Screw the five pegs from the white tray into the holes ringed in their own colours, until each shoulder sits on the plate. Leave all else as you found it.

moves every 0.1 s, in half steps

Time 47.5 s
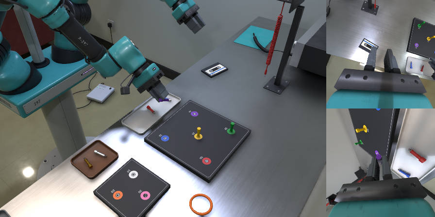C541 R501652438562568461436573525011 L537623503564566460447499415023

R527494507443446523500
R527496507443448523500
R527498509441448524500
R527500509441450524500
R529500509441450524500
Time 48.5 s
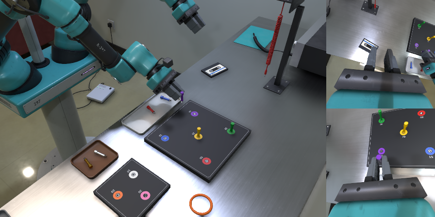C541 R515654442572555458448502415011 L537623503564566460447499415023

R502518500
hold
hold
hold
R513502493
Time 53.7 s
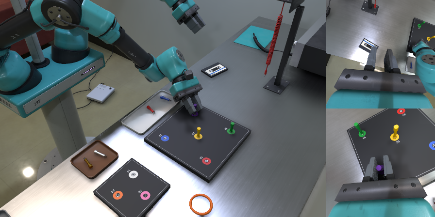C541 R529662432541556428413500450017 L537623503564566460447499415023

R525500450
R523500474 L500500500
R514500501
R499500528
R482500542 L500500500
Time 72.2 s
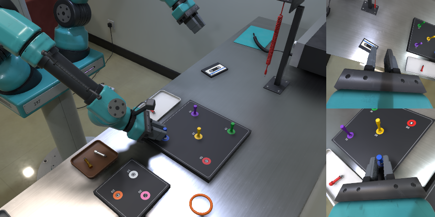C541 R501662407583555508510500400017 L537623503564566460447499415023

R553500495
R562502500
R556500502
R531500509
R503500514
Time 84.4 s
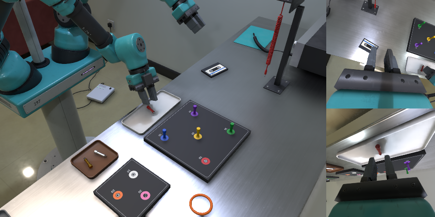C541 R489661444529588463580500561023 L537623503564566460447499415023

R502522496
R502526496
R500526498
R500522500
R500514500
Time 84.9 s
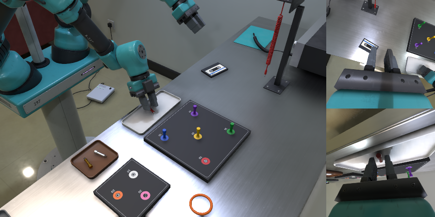C541 R489668443529588463580500561023 L537623503564566460447499415023

R500508500
R500504500
hold
hold
R500500500500500500477
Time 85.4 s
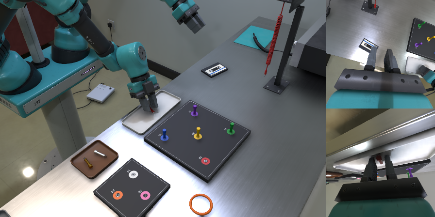C541 R489668443529588463580500561021 L537623503564566460447499415023

hold
hold
hold
hold
hold
R500486498
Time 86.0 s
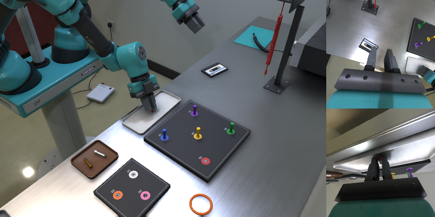C541 R489668443529588463580500561011 L537623503564566460447499415023

R502470496500502496500
R508446485503512492500
R511430471505522490500
R517424449513538489500
R525434432523552490500
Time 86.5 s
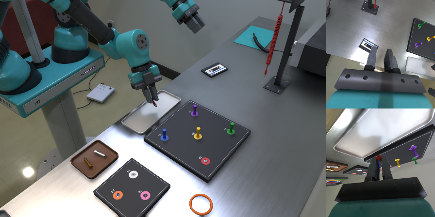C541 R492652435528589463590489541011 L537623503564566460447499415023

R528448424533560491500
R527462426539560490500
R529474427544558486500
R529482429548556485500
R531488429552554481500
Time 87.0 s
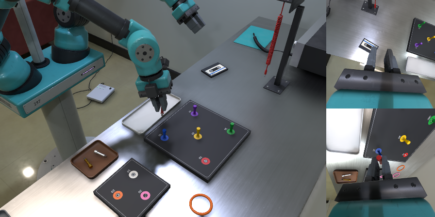C541 R500643415525596489595474481011 L537623503564566460447499415023

R533492429555550477500
R533498429557548475500
R533498429557546472500
R535504429557542468500
R537508427558540466500
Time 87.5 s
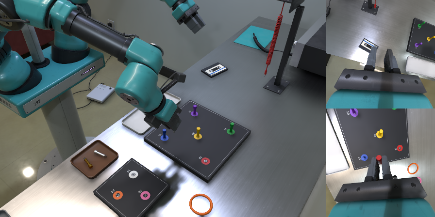C541 R510643396551583522568477431011 L537623503564566460447499415023

R538518425558538464500
R535528427556534463500
R528542436548530467500
R523552448539524474500
R513548469523514486500
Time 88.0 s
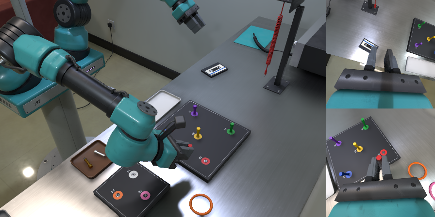C541 R519652379578552535542497409011 L537623503564566460447499415023

R505542486513508495500
R500520498
R498510500
hold
R500502502
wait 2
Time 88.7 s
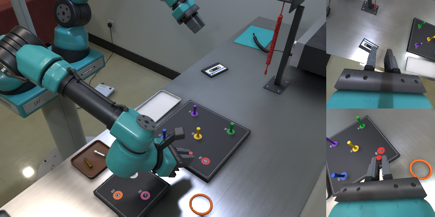C541 R519656378579550535540500408011 L537623503564566460447499415023

R515502508
R533504513
R546508521
R548512521498500498500
R540514518
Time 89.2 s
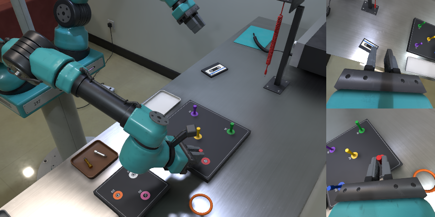C541 R528658382579550535540499409011 L537623503564566460447499415023

R525514511
R514510505
R506510503
R500508498
R500510500500502500500
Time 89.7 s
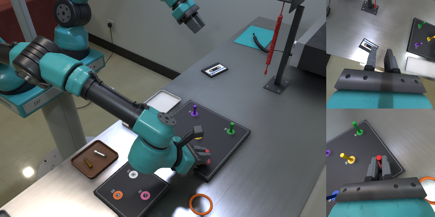C541 R531661383580550534540499408011 L537623503564566460447499415023

R500506500500514500500
R500504502500528500500
R500504502500534500500
R500504502500534502500
R500504502500534502500
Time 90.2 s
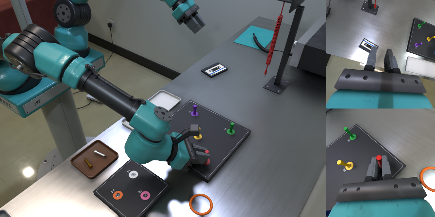C541 R531661384586549517521499402011 L537623503564566460447499415023

R502504502500534502500
R502504502500534500500
R502504502500532500500
R500504502502520502500
hold
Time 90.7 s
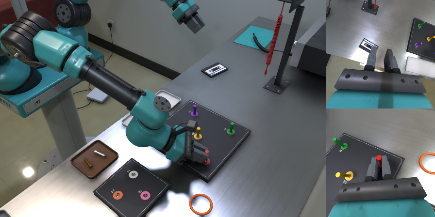C541 R531661384587549491490499401011 L537623503564566460447499415023

hold
hold
R502500502
R502496502
hold
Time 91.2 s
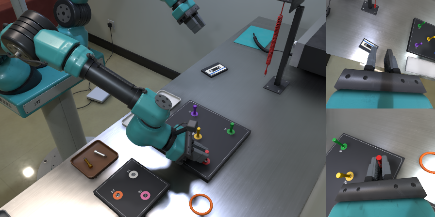C541 R531661384586550490489499401011 L537623503564566460447499415023

hold
R502498502500500498510
R502500502500500498506
R500502500
hold
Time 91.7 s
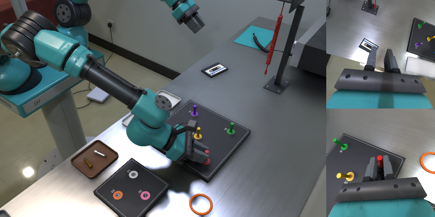C541 R531662384587549490489499401017 L537623503564566460447499415023

hold
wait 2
R523500490
R548500483
R558500488
R551498491
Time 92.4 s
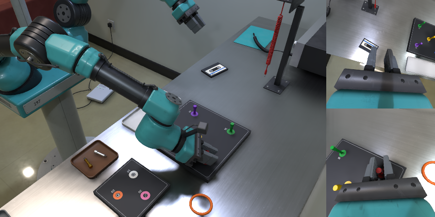C541 R539662382586549491489500401018 L537623503564566460447499415023

R530500503
R505500513500500500500
R476500516
R459500510
R449500509
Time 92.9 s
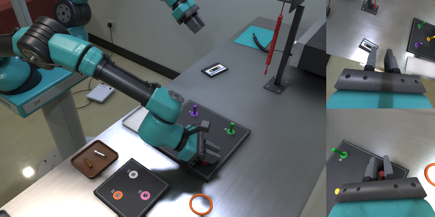C541 R538661384586549490489500401017 L537623503564566460447499415023

R451500507 L500500500
R470500497
R495500487
R521500486
R541500490 L500500500
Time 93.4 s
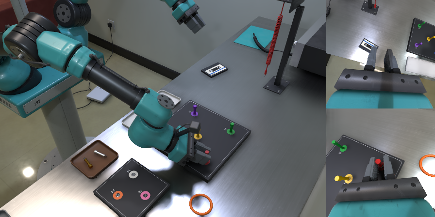C541 R534661383586549491490500401017 L537623503564566460447499415023

R551500489
R551500493
R530500503
R507500513
R479500514
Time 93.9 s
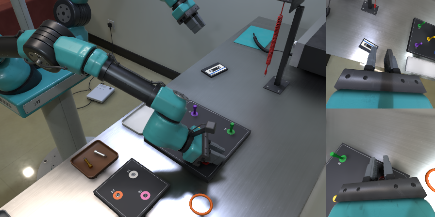C541 R542661383586549491489500401017 L537623503564566460447499415023

R459500510
R447500511
R451500507 L500500500
R470500497
R495500487
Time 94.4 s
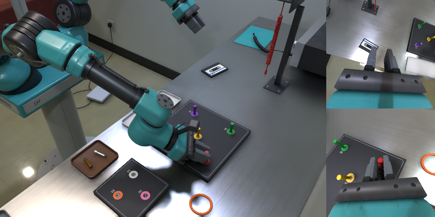C541 R532661384586549490489500401017 L537623503564566460447499415023

R524500484
R543500490
R551500491
R547500493 L500500500
R530500503
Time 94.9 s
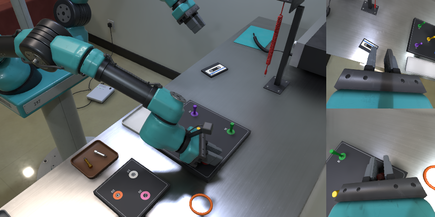C541 R540662382586550491490500401017 L537623503564566460447499415023

R507500513
R479500514
R459500510 L500500500
R449500509
R451500507
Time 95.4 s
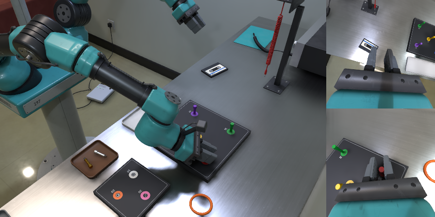C541 R536662384586549490489500401017 L537623503564566460447499415023

R470500497
R493500487
R523500486
R543500490 L500500500
R553500489
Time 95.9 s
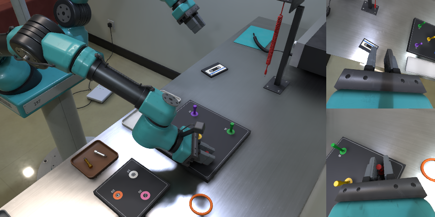C541 R535662383586549491490500401017 L537623503564566460447499415023

R549500493
R530498503 L500500500
R505498513
R477500514
R459500510 L500500500
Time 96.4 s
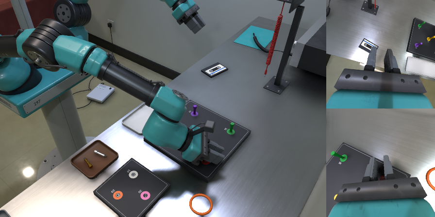C541 R541661383586549491489500401017 L537623503564566460447499415023

R449500509
R451500507
R470500497
R495500487
R524502484
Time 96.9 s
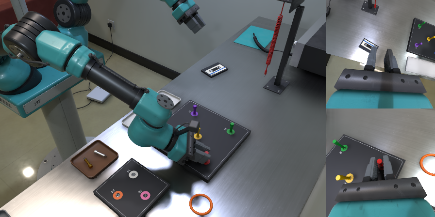C541 R533661383586549491489500401017 L537623503564566460447499415023

R541502490 L500500500
R551500489
R549498491
R530498503
R507498513
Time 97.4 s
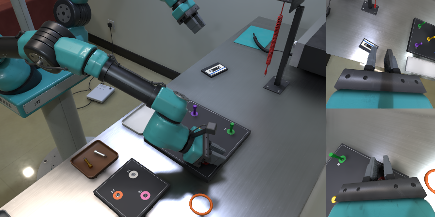C541 R543661382586550491490500401017 L537623503564566460447499415023

R479500514
R459502510 L500500500
R449500509
R451500507
R470500499
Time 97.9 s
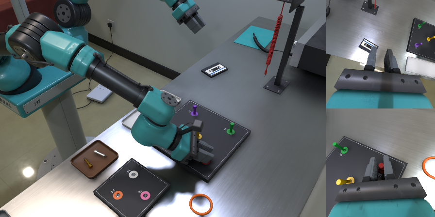C541 R533661384586549490489500401017 L537623503564566460447499415023

R495500487
R523500486
R541500490 L500500500
R549500491
R547500493
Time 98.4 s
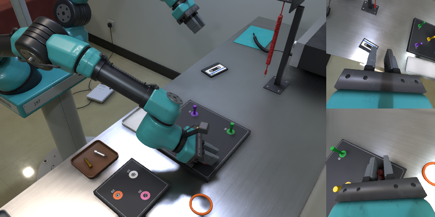C541 R539661382586550491490500401018 L537623503564566460447499415023

R530500503
R505500511
R479500512
R461500508 L500500500
R449500509
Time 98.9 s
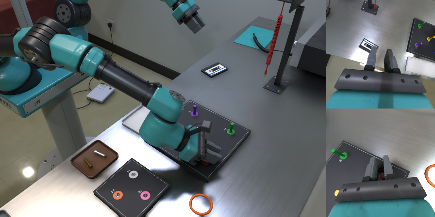C541 R539661384587549490489500401017 L537623503564566460447499415023

R451500507
R468500501
R486502495
hold
R500500498
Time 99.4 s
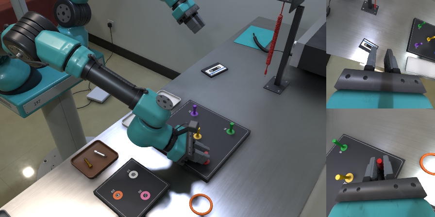C541 R532662384586549491489500401017 L537623503564566460447499415023

hold
hold
R504500500500500500483
R506500501
hold
R504500498500502500500
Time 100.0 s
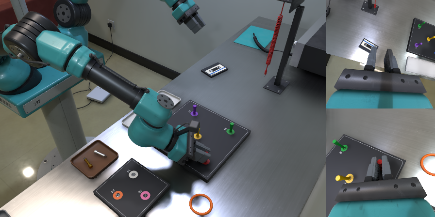C541 R532662384586549491489500401011 L537623503564566460447499415023

R502500498500514500500
R502500498500526500500
R502498498500528500500
R502498498500524498500
R502498498498522498500
